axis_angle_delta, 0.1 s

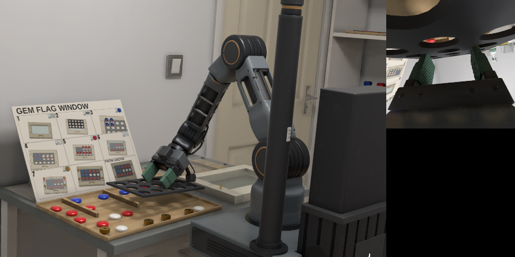R 424 114 87, -7 75 -65, -100 -10 0, 65. Base. Camera -876 1197 561, 72 -67 -18, -67 -74 7

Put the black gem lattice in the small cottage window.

position: 0.3 -2.8 1.7; rotation: -0.01 0.00 -1.00 0.5; gripper: 6.0
base: 0.0 0.0 0.0
